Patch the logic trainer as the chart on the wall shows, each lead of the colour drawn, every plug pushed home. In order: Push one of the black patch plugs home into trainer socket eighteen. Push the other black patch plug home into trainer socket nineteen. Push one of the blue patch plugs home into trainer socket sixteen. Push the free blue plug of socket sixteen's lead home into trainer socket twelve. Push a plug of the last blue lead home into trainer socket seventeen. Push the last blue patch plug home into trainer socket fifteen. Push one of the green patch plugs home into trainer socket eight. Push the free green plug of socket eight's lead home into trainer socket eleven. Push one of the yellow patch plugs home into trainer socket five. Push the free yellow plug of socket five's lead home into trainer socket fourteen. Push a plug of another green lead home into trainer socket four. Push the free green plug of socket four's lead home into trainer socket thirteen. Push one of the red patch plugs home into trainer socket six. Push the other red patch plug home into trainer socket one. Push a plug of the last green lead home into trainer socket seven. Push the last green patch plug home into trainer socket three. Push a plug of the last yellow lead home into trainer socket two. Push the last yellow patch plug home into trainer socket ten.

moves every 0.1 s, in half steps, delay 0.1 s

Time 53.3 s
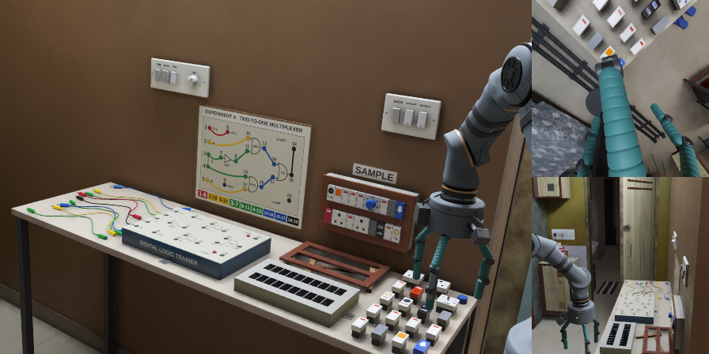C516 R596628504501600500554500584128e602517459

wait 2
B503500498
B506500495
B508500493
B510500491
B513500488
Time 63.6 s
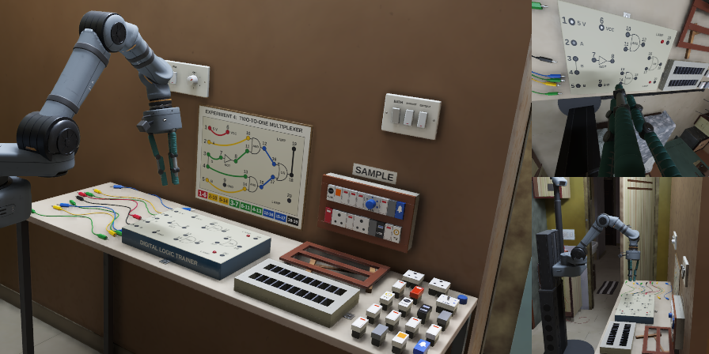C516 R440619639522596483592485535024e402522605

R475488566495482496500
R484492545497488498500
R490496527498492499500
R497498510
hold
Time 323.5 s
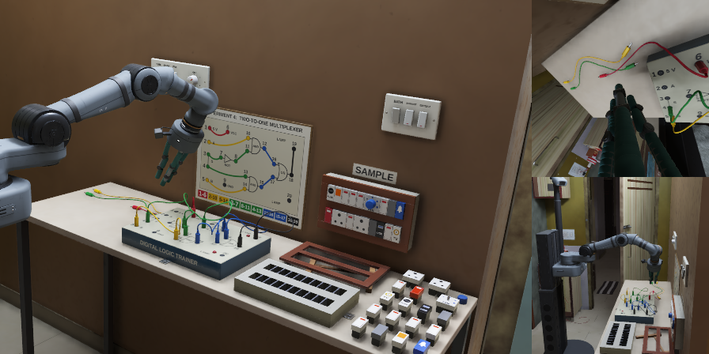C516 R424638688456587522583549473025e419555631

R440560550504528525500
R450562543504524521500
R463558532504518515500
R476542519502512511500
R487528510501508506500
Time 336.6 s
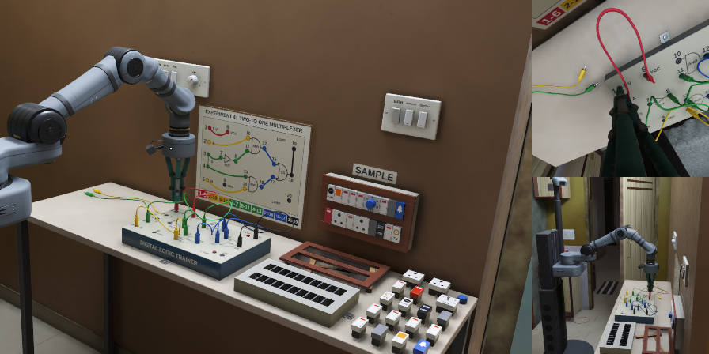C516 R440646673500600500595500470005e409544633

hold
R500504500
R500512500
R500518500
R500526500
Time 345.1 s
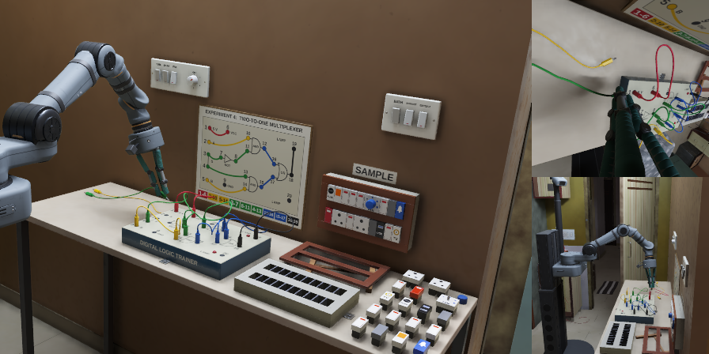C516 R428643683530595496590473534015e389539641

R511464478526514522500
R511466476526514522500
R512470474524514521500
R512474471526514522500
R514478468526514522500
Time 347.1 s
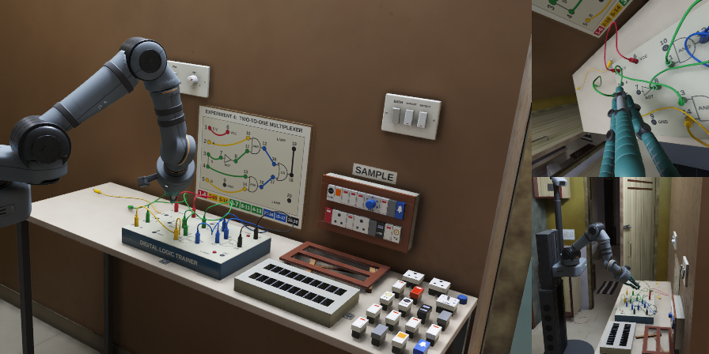C516 R440639646484565574593536489015e435536579

R500546497
R498528499
R500512500
R500504500500500500500
hold
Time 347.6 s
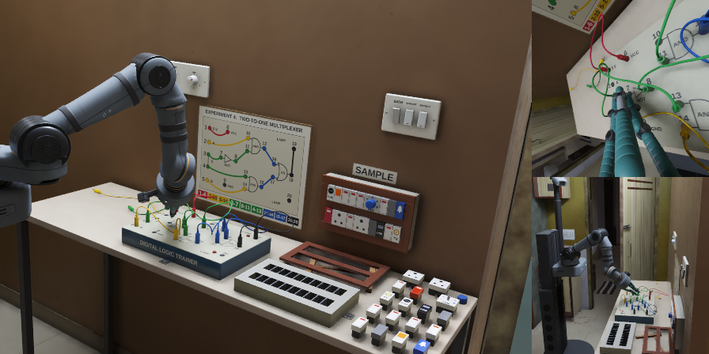C516 R440646645484565574593535489015e438542580

hold
R497504500
R494510498502500501500
R494512498
R496512499500500503500
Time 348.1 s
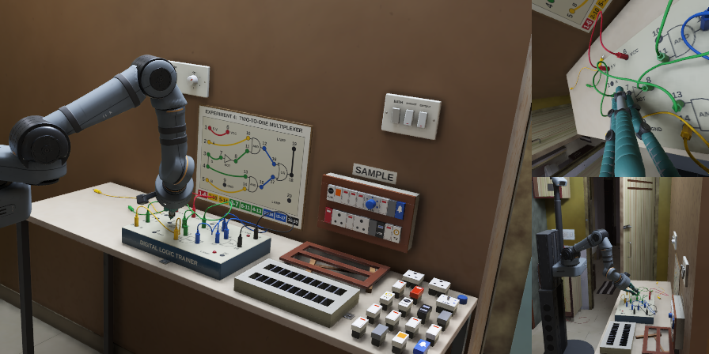C516 R440648645484564575593536489015e438543581

R496512499500500503500
R497512500
R500510500
R500508500
R498506499
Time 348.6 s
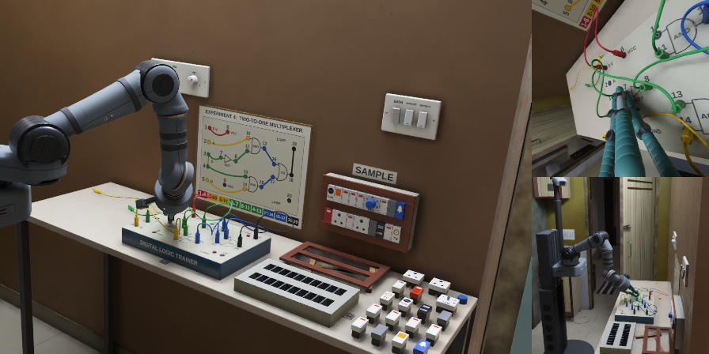C516 R439650645483564575592537489015e440546581

hold
hold
R498506499496500499500
R498506499491500498500
R500506500485500496500
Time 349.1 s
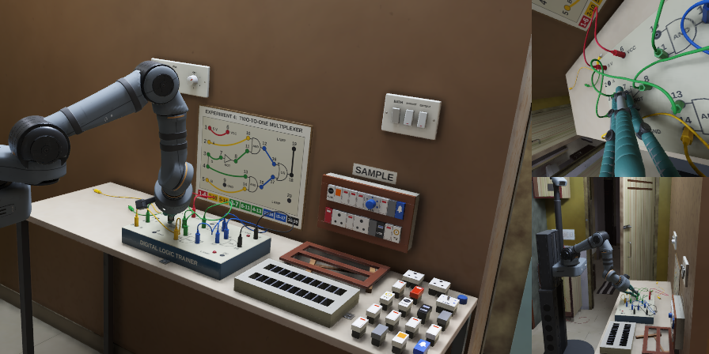C516 R439650645484565574592536488015e439545582

R498508499481500496500
R498510499476500495500
R498510499475500496500
R500508497480500497500
R500508497487500498500
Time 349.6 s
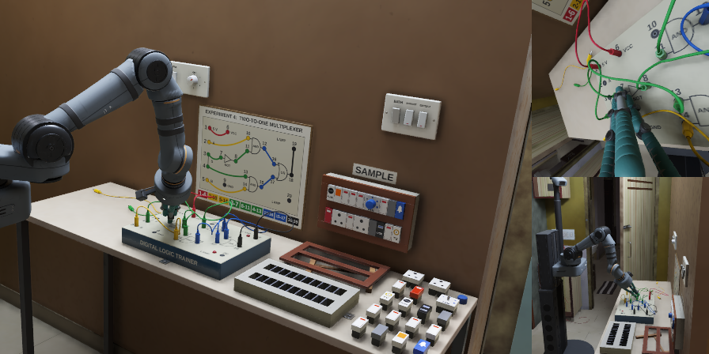C516 R439651646486577562594531482015e434538587

R501510496
R501510496496498499500
R501506496
R500502497496500499510
R498500499491500498506
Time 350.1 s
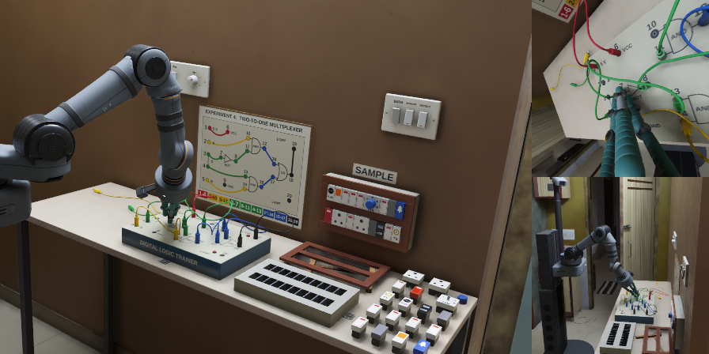C516 R439651646486579560594530482015e433538588

R498498499485500496500
R499494502478500496500
R498494503472500494500
R500494507470502493500
R500492507470502493500
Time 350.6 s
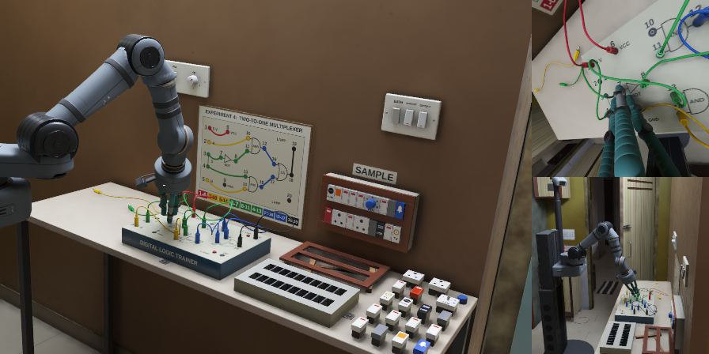C516 R439649646490590543595522477021e426531596

R500490507470502493500
R500490510470502493500
R498492509472502494500
R500492507475502494500
R500492503479502494500
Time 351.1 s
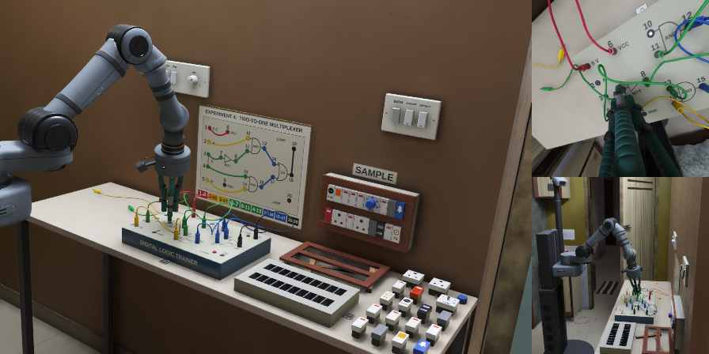C516 R439647648495598519595510471021e417528609

R500494500485502496500
R500498500491502498500
hold
hold
R500500500500498500479
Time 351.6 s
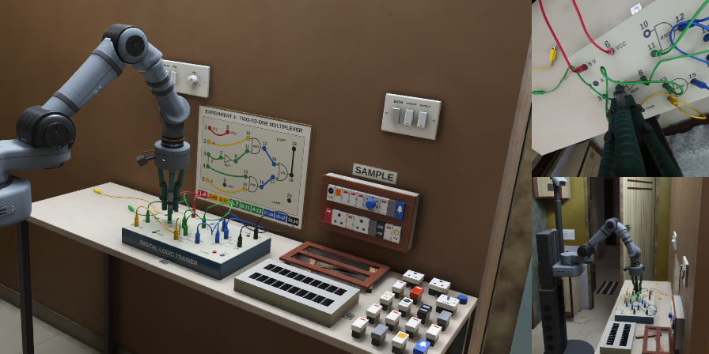C516 R439646648497599511595506470021e414528612

hold
R500502500500500500500
hold
hold
hold
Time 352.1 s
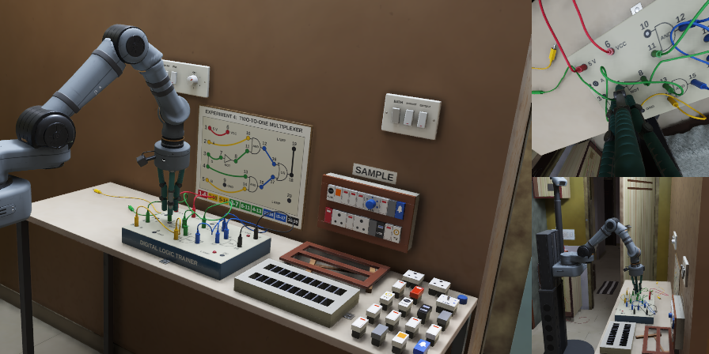C516 R439646648497599511595506470019e415528612

hold
hold
hold
hold
hold
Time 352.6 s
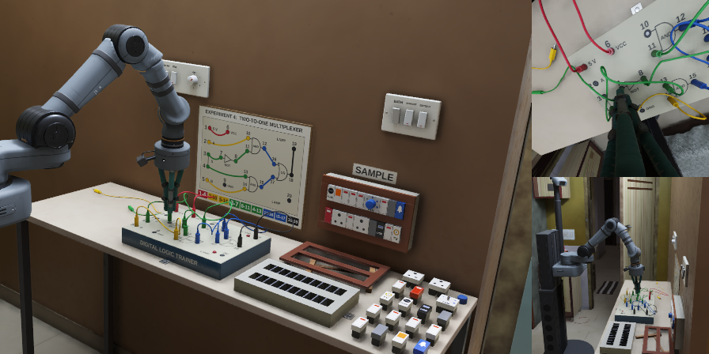C516 R439646648497599511595506470006e415528612

hold
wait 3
R500502500
R500504500
R500512500
R500520500
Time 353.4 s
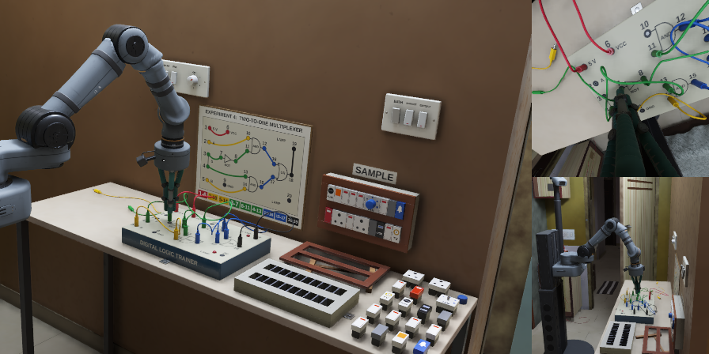C516 R439646648497599512595506470005e415528612

R500528500
R500536500
R500538500
R500542500
hold
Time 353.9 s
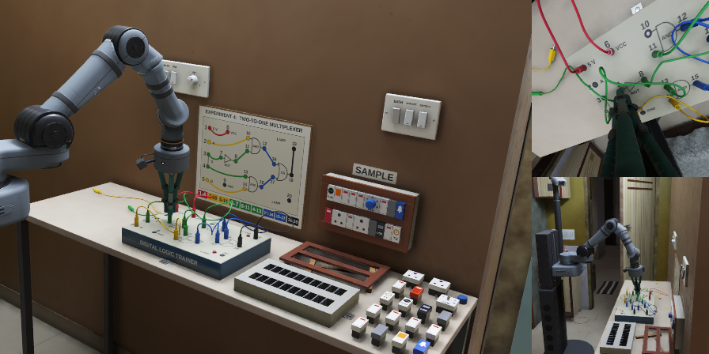C516 R439648648498599513595506470006e416530613

R500542500
hold
hold
R500524500
R500510500496500502516
R500504500
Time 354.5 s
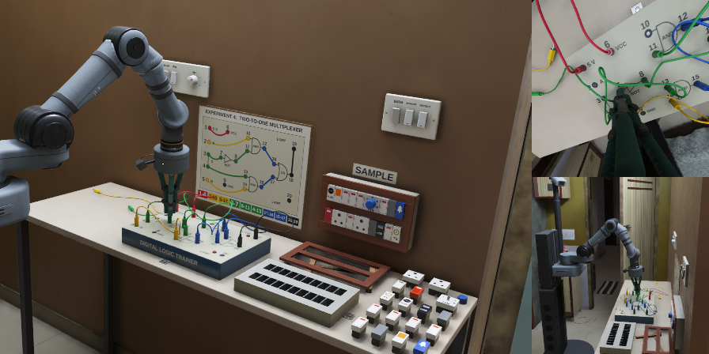C516 R439648648498599512595506470006e415529613

R500502500
hold
R500502500
hold
R500498500
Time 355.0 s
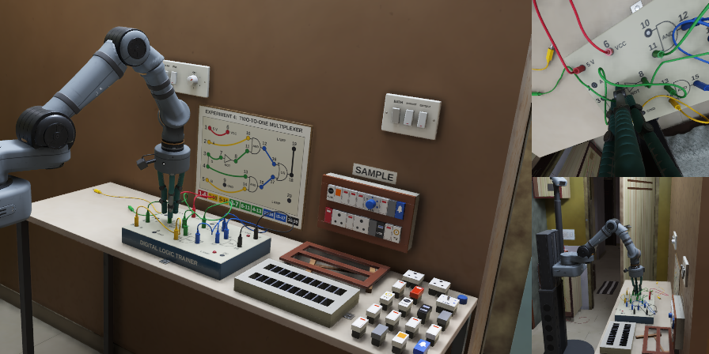C516 R439649648497599511595506470022e415530613

R500490497
R500482493
R503472490500500500503
R502460491
R498444499
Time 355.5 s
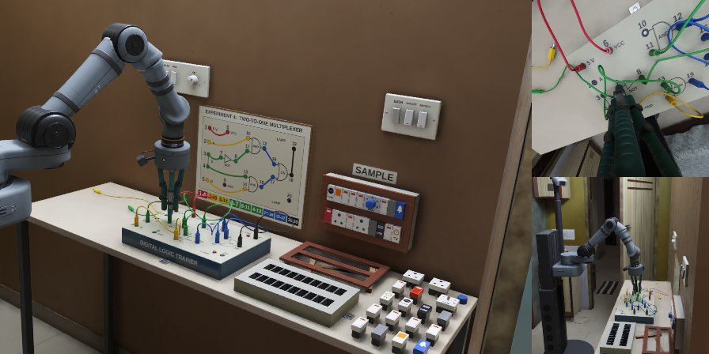C516 R439643646497599511595506470025e413525610

R493432510502502504500
R480432530504510511500
R468442546507516518500
R460470557510520523500
R454496561512522524500
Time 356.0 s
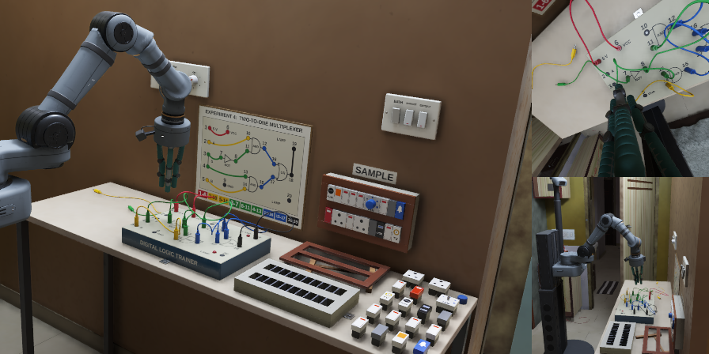C516 R434627653490598516591516462025e409521607

R452514564512522524500
R451524566514522525500
R451534568514524525500
R451540568514524525500
R451548568512522524500
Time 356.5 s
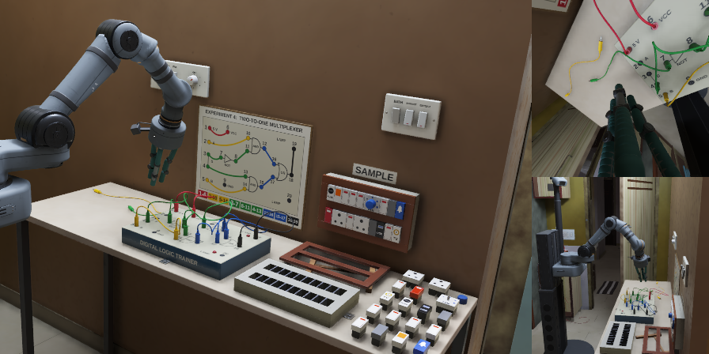C516 R421632671473591531575540447025e412528616

R450554570513522522500
R451560568513522522500
R456562559513520520500
R465560546511518516500
R473554532506514512500
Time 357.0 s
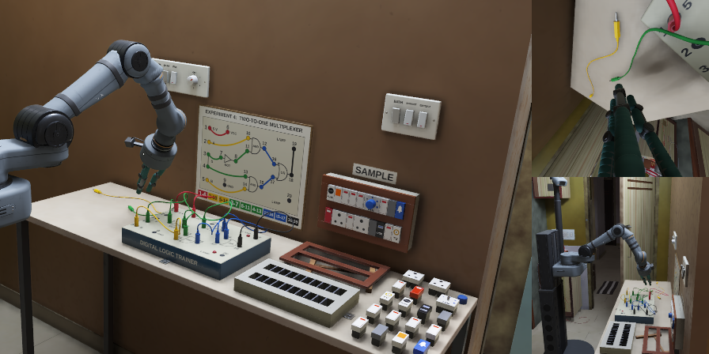C516 R408647689462580546554559440025e414543627

R484540521504508508500
R492524511504506505500
R496510505
R497504500
hold
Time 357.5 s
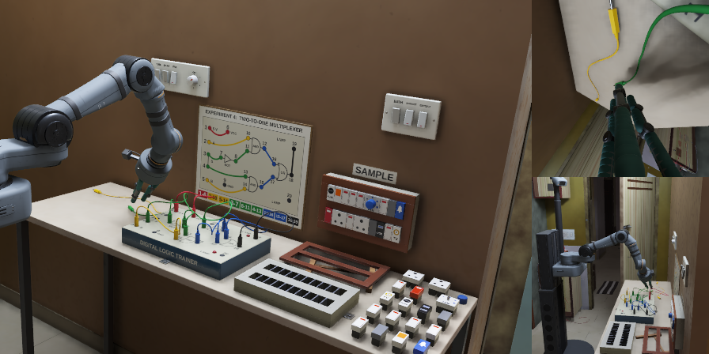C516 R405655693461577551546564439025e415548630

hold
R496504505500502500500
R489510512498504499500
R479518522498506499500
R471524528498510499500
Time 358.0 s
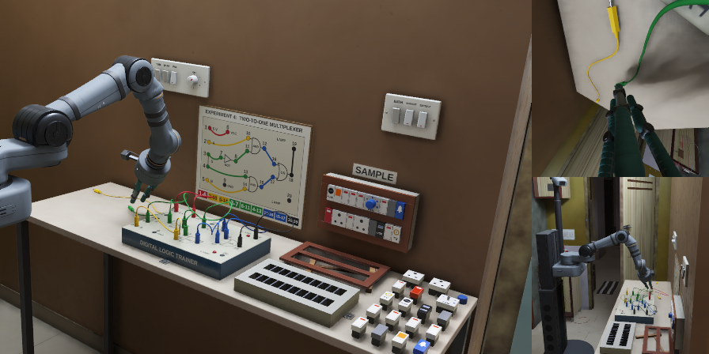C516 R404656694462577551546564438025e414549632

R474526525498510499500
R481526518498508499500
R492522511
R496522505501502498500
R499518502
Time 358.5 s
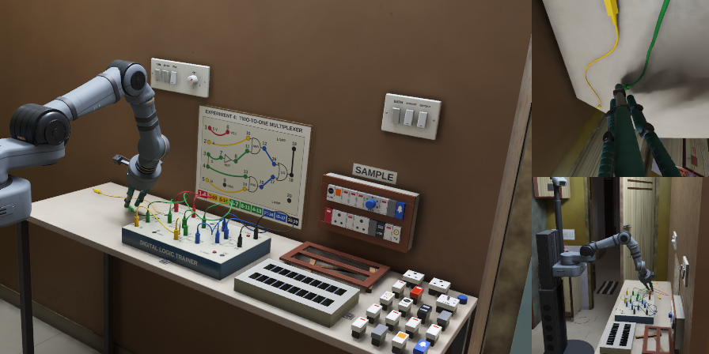C516 R398663700466578553542563434025e409554638

R498516499
hold
R500504500
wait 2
R502504501500500500475
R502506501
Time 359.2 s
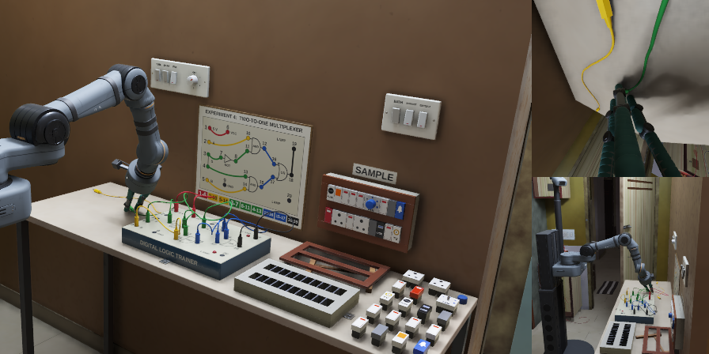C516 R398665700466578553541563434025e409555638

hold
hold
R500502503
hold
hold
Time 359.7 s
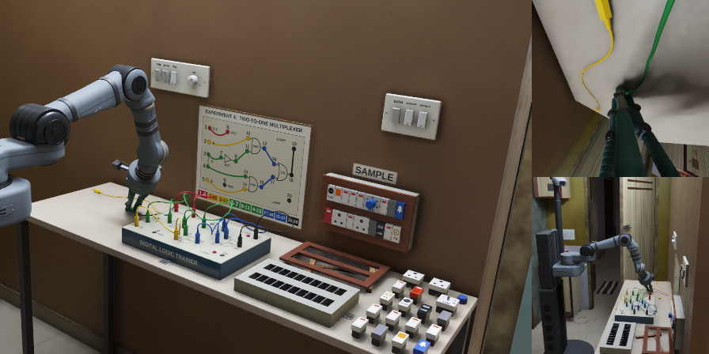C516 R398666700466578553541563434015e409556639

hold
hold
hold
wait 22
R500490500
R500478500498500499500
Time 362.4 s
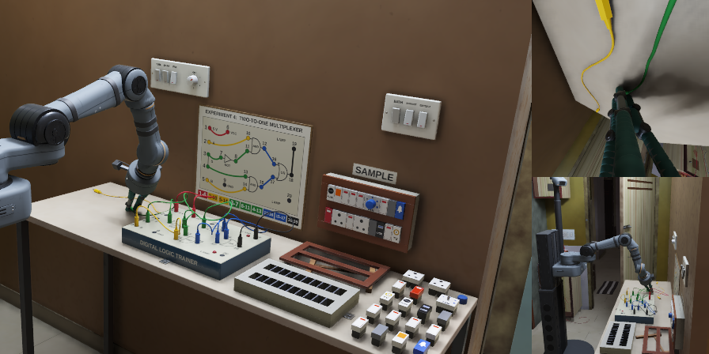C516 R398666700466578553541563434015e409555638

R501466498494496495500
R502458494490494490500
R506456489486490482500
R508456486482488477500
R512458484479486474500
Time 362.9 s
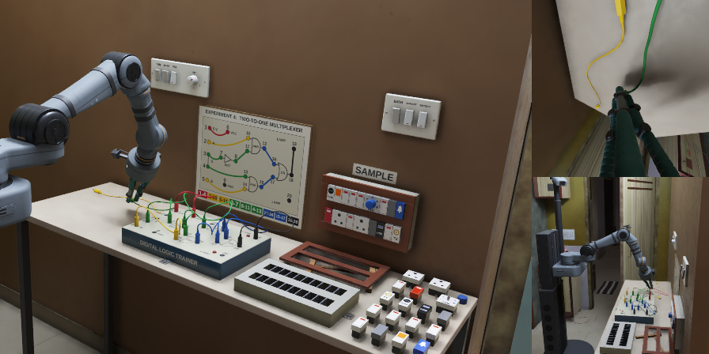C516 R399656698472585545551553432015e402543636

R514462481479486472500
R517464478477486470500
R516466475477486470500
R518470469477486470500
R520474467477486470500
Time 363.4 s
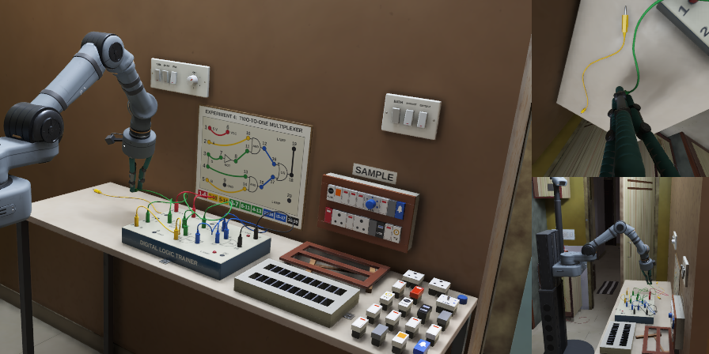C516 R403645692491596525570524433015e390533636

R522478464474488471500
R523480462474488471500
R524482461477486470500
R525484456477486470500
R525484456477486470500
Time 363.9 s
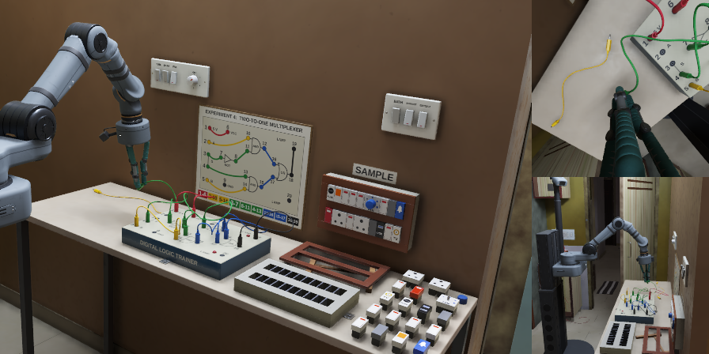C516 R410639683515599505580490441015e381529637

R525484456476486469500
R525484456476488469500
R525484456477488470500
R525484456477486470500
R525482456476486469500
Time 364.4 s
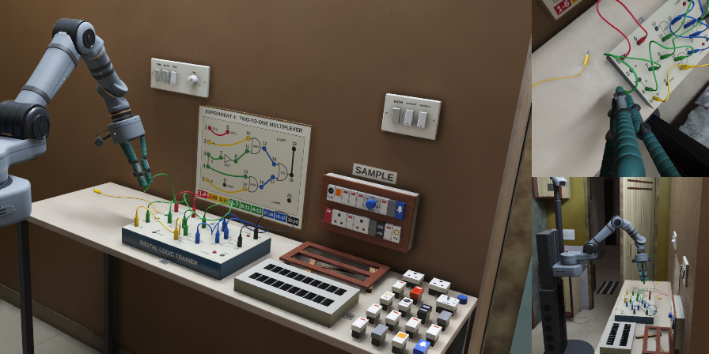C516 R417634671542590489580458457015e372528638

R525482456476488469500
R525484456476488472500
R525488456476488472500
R523496460478488473500
R516520469484490478500
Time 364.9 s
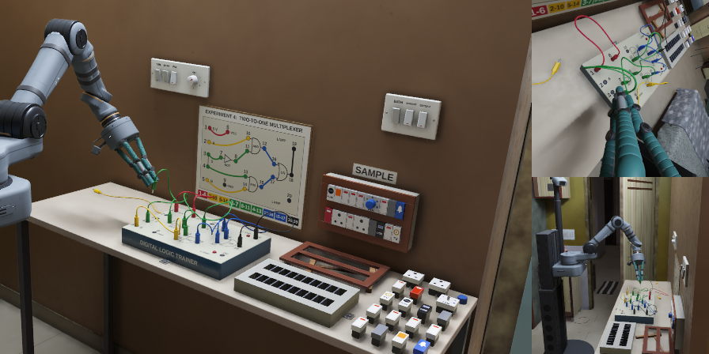C516 R423630660565573479569431478015e367530642

R510546480489494484500
R506562489493496492500
R502562497
R501546498
R498530499
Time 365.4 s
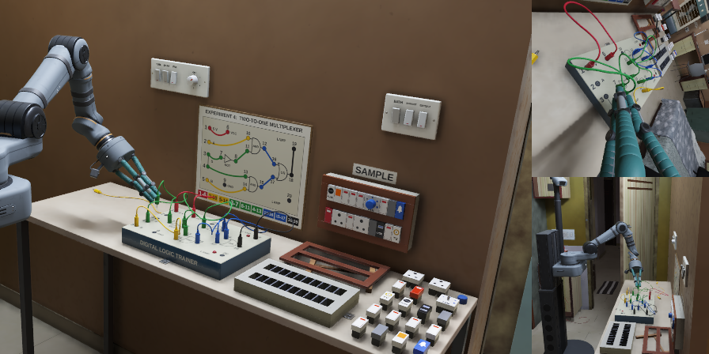C516 R426642657573564476563423486015e367541650

R498514499
hold
hold
R500502500
R502508501498500499500
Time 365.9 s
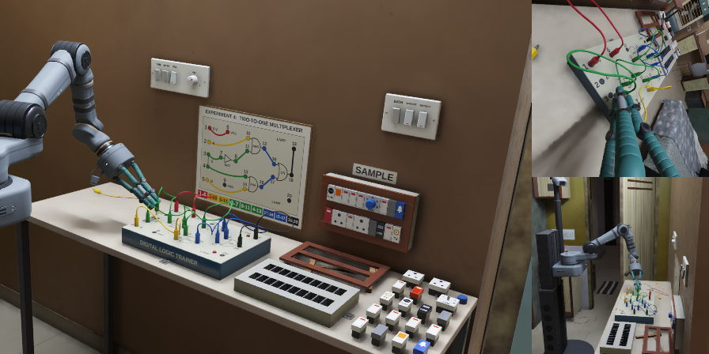C516 R425646656573565477563424486015e368544651

R502514501500500497500
R502514501
R500512500
R500510500500500500500
R500510500
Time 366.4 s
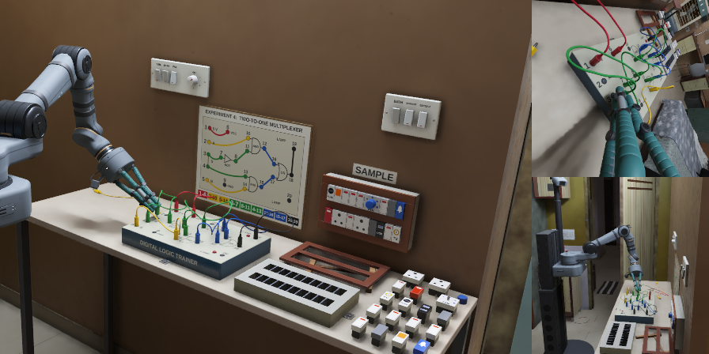C516 R426649657574563477562423486015e368548653

hold
hold
hold
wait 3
R500506500501500506500
R500508500501500508500
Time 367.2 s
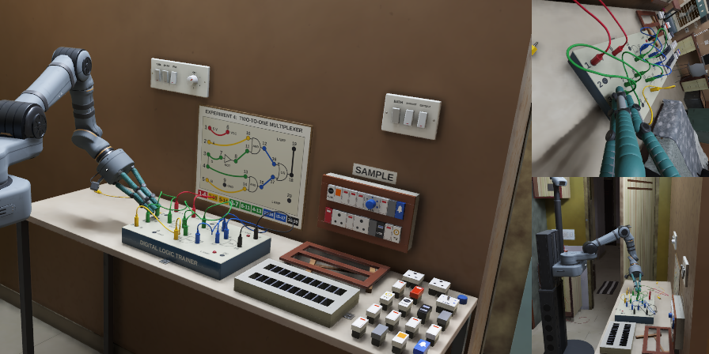C516 R426650657574563477562423486015e368548653

R500508500503500512500
R500510500505500516500
R500510500505500516500
R500510500502500514500
hold
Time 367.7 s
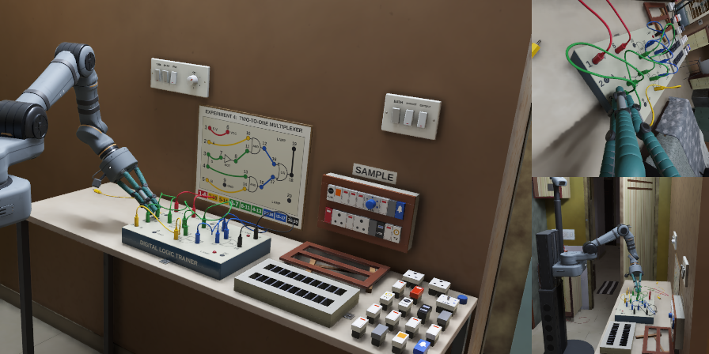C516 R426650657568570479568429484015e371544651

R499510502501500506500
R499506502
R499504502501500506510
R500502500501500508506
R500498500505500514500
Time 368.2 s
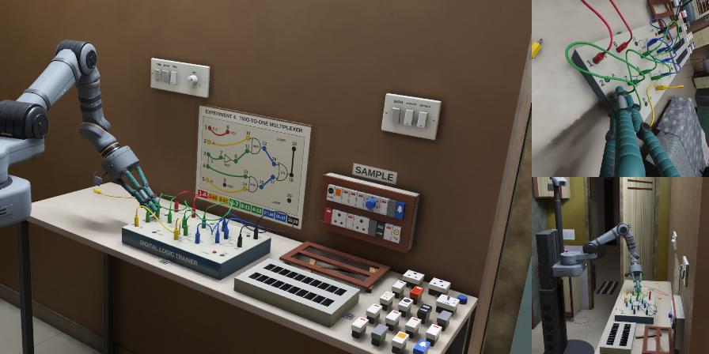C516 R426651657565573479571432483020e373542649

R501494498507500520500
R502494497508500529500
R504494498510502533500
R507492498512504534500
R510490497512504534500
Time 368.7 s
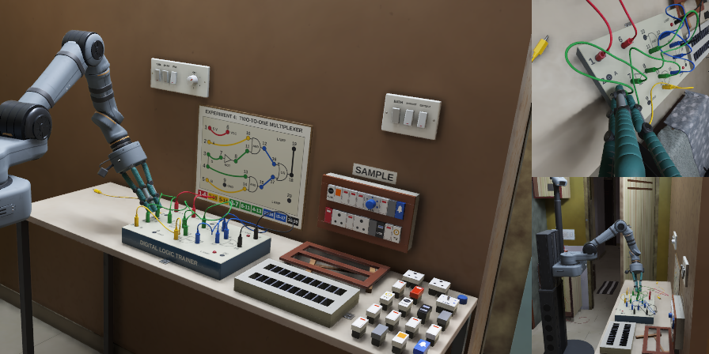C516 R426649656549586484583449479021e380535642

R510490497512504534500
R508490499512504531500
R508492499512504531500
R506494499510502527500
R503494500507502520500
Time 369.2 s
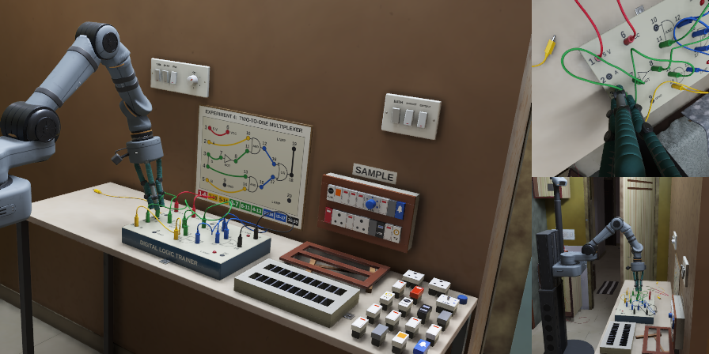C516 R428647655518598493594480471021e396528628

R502496501
hold
hold
R501500498502500501479
hold
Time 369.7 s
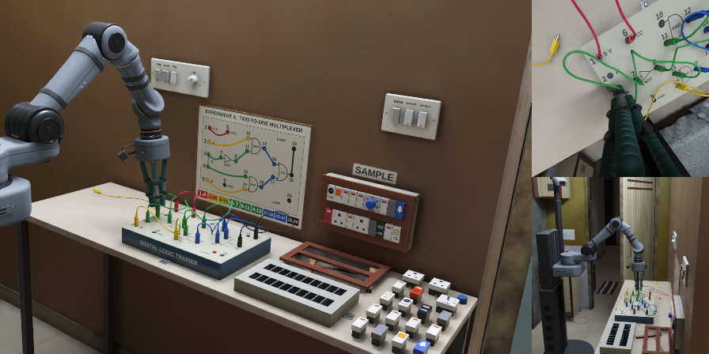C516 R428646655512599496595487470021e398528627

R498502499500500500500
R497502500
hold
hold
hold
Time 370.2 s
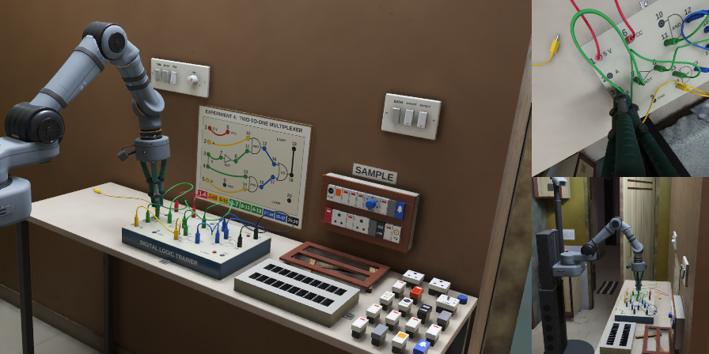C516 R428646655512599496595487470005e398528627

hold
hold
hold
R500502500
R500504500
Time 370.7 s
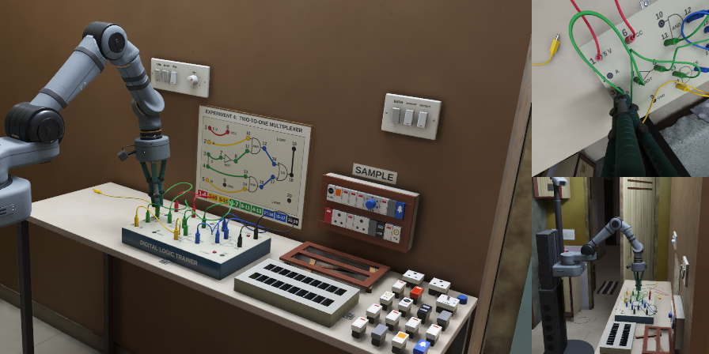C516 R428646655512599496595487470005e398528627

R500506500
R500514500
R500522500
R500530500
R500536500
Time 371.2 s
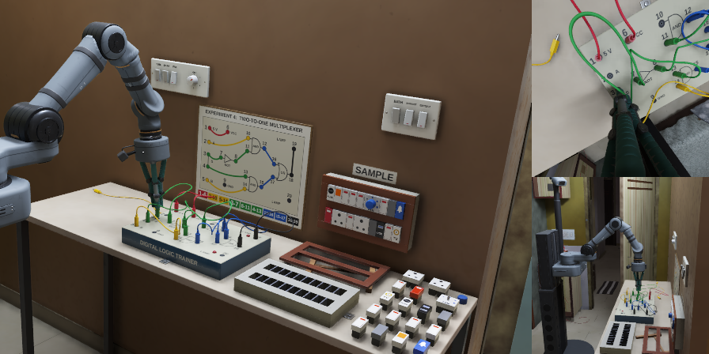C516 R428647655513599496594487470005e398529628

R500538500
R501542498
R501544498
hold
hold
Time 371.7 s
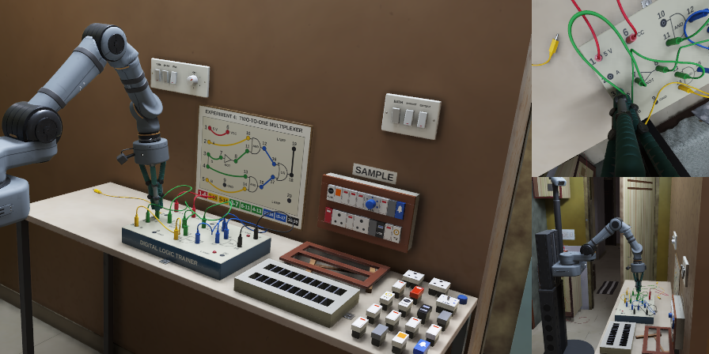C516 R428648655513599497594487470006e399530628

hold
hold
hold
R500524500
R500510500498500503516
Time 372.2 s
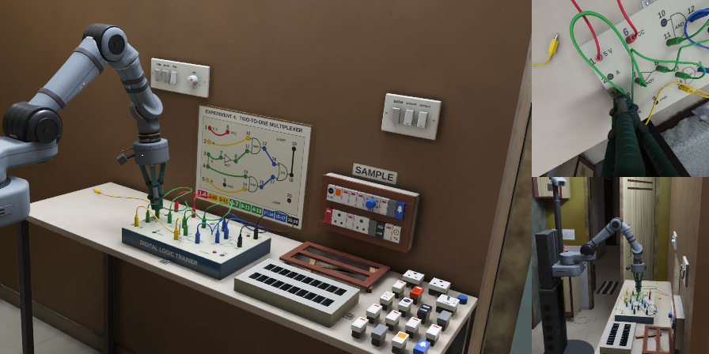C516 R428648655513599497594487470006e398530628

R500506500
R500502500
hold
hold
R503500500
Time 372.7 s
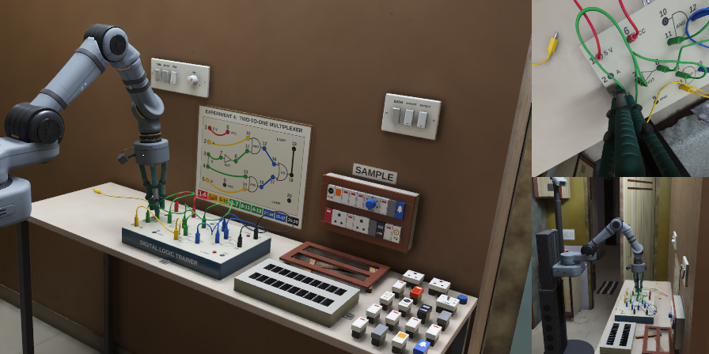C516 R428649655512599496595488470022e399530628

R500496500
R496490502
R493480502500500500503
R490468503500500500503
R489456504
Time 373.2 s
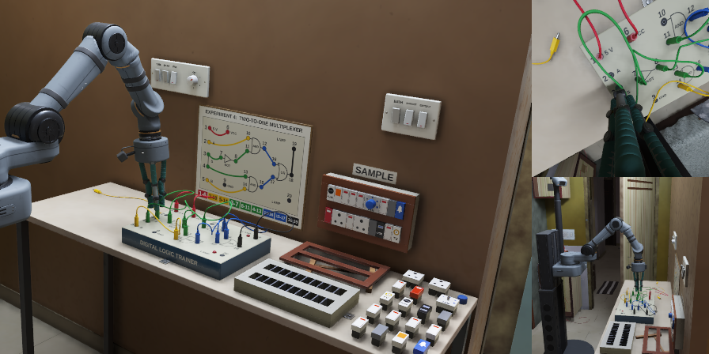C516 R427645656512599496595488470025e397527626

R491436506498498499500
R494424508497494498500
R494432518494486495500
R493454530489476492500
R492486537486468489500
